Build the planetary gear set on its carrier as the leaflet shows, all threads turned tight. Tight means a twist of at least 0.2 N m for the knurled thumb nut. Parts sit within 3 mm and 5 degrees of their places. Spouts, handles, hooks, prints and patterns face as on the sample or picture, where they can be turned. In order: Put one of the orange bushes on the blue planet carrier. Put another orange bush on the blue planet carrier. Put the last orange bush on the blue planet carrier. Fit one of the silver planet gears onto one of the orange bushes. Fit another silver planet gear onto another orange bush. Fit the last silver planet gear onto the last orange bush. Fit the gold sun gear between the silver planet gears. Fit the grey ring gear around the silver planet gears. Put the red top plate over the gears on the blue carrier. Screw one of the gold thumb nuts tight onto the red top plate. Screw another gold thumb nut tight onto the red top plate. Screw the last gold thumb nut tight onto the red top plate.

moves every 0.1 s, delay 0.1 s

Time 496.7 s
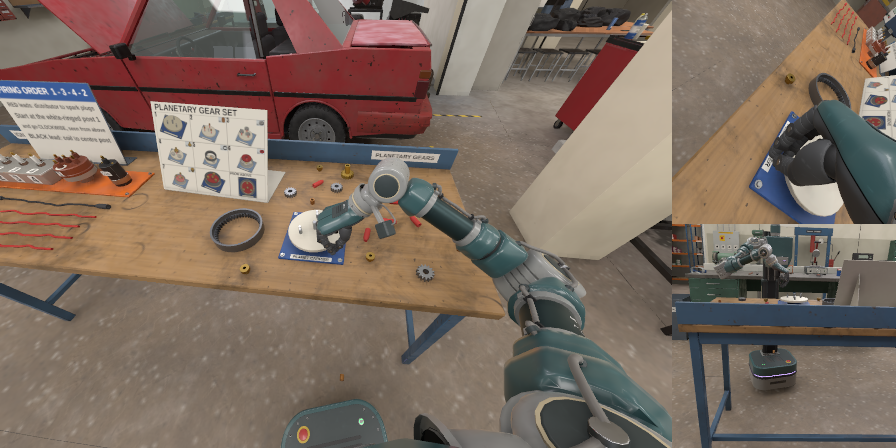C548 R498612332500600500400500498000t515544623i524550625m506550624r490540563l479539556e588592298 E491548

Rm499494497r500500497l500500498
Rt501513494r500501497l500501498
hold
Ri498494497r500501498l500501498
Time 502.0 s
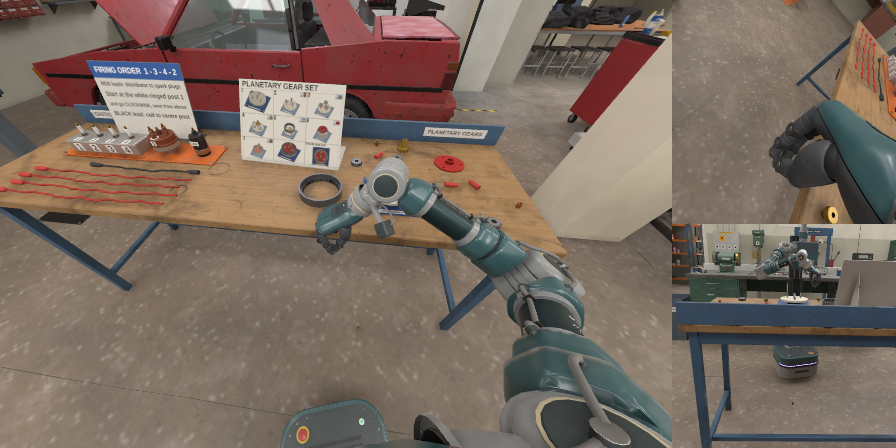C548 R498613332500600500400500498000t514542623i524550625m506550625r490542560l478540555e589591298 E491548

R499522499e501521499
R500525499m499499499e501523498
R500524499e501523498
R499523498e501522499
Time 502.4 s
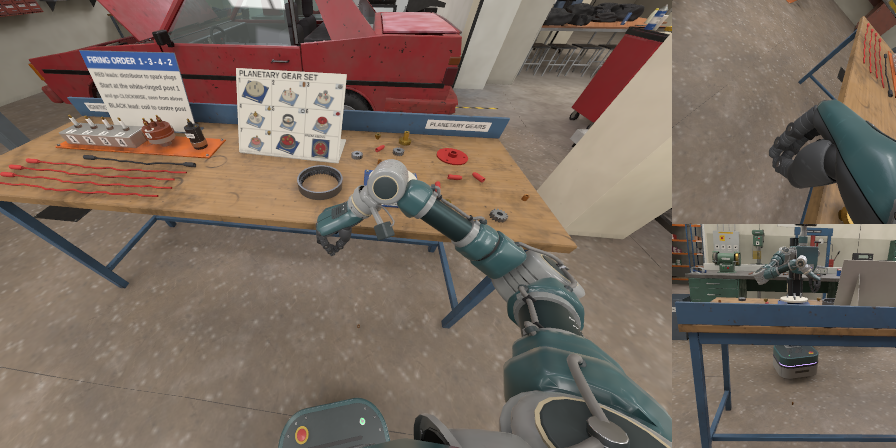C548 R498614332500600500400500498000t514542623i524550625m506551625r490542560l478540555e589591298 E491548

R499522498e501522500
R499522499e500523499
R499520499e500521500
R499520499e500521500
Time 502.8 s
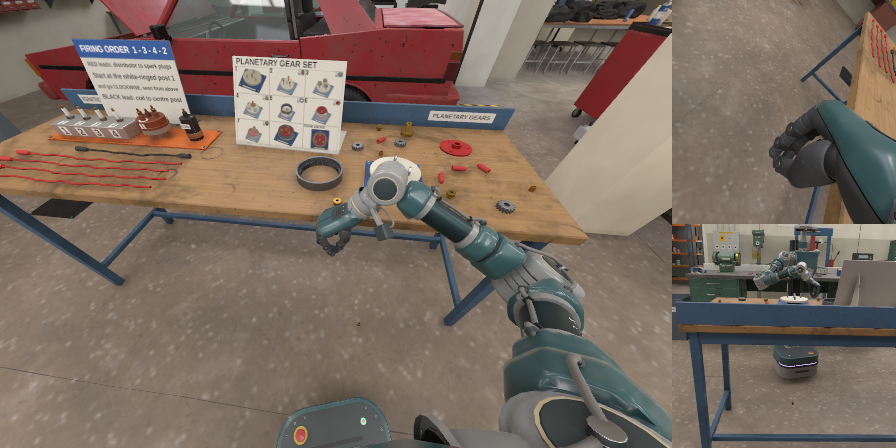C548 R498614332500600500400500498000t514542623i524550625m505551625r490542560l478540555e589593298 E491548

R500520499e501521500
R499522499e501522499
R499521499m500498499e500521500
R499521499e500521499
